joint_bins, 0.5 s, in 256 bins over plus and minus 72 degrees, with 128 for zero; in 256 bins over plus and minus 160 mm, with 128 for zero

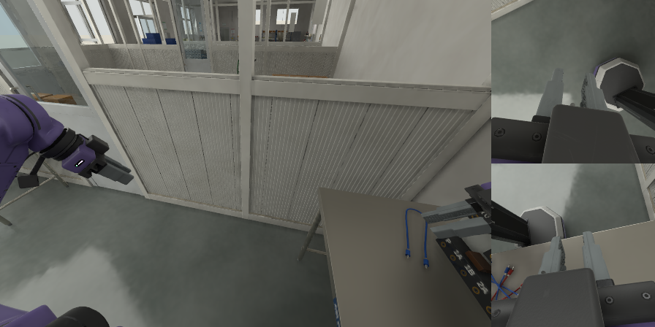R joints 141 82 60 102 101 113 80, 428 -319 384, 0 64 -76, 100 -1 0, 25. L joints 139 103 85 118 -22 -133 37, 366 424 404, 38 -27 -88, -57 -82 0, 25. Torso joints 824. Base. Head 15 38. Camera 132 23 703, 76 21 -62, 26 -97 0

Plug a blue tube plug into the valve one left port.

128 129 128 129 127 128 128 68 128 128 128 128 128 128 128 69 128 179 121 98 128 128
